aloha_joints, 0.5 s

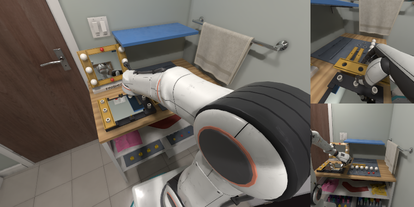R joints -11 -7 126 -75 58 124, 600 -49 95, 53 3 -85, 14 -99 5, 32, tips 21 31 177, 22 104 178, 9 64 89, -14 60 79, -31 59 72. Torso joints 335. Base. Head -20 45. Camera 17 129 584, 67 -24 -71, -34 -94 0
[-0.192, -0.126, 2.195, -1.313, 1.005, 2.173, 0.23, 0.021, 0.031, 0.177, 0.022, 0.104, 0.178, 0.009, 0.064, 0.089, -0.014, 0.060, 0.079, -0.031, 0.059, 0.072, 0.335, 0.000, 0.000, 0.000, -0.342, 0.784]

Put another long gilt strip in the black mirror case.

[-0.221, -0.159, 2.272, -1.313, 0.991, 2.241, 0.12, 0.023, 0.050, 0.173, 0.024, 0.085, 0.174, 0.009, 0.064, 0.089, -0.015, 0.060, 0.080, -0.030, 0.059, 0.072, 0.335, 0.000, 0.000, 0.000, -0.341, 0.784]
